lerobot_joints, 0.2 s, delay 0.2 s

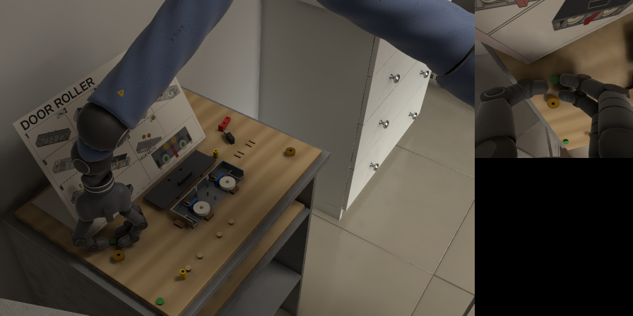R joints -42 128 4 91 -44 25 -49, 695 -722 26, 0 0 -100, -98 22 0, 17, tips 0 -20 158, 15 19 160, -15 19 160. Torso joints 625. Base. Camera 956 56 1023, -44 -57 -69, -79 61 0
{"j1.pos": -42.5, "j2.pos": 127.6, "j3.pos": 3.9, "j4.pos": 91.5, "j5.pos": -43.9, "j6.pos": 25.2, "j7.pos": -48.5, "grip.pos": 11, "thumb_x.pos": 0.0, "thumb_y.pos": -20.4, "thumb_z.pos": 158.4, "index_x.pos": 15.2, "index_y.pos": 18.8, "index_z.pos": 160.3, "middle_x.pos": -15.2, "middle_y.pos": 18.9, "middle_z.pos": 160.1, "t1.pos": 625.1, "forward.pos": 0.0, "left.pos": 0.0, "turn_left.pos": 0.0}

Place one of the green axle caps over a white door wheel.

{"j1.pos": -43.5, "j2.pos": 127.4, "j3.pos": 4.2, "j4.pos": 91.4, "j5.pos": -43.3, "j6.pos": 24.6, "j7.pos": -48.3, "grip.pos": 11, "thumb_x.pos": 0.0, "thumb_y.pos": -20.5, "thumb_z.pos": 158.1, "index_x.pos": 15.2, "index_y.pos": 18.9, "index_z.pos": 160.8, "middle_x.pos": -15.2, "middle_y.pos": 19.5, "middle_z.pos": 159.8, "t1.pos": 625.0, "forward.pos": 0.0, "left.pos": 0.0, "turn_left.pos": 0.0}
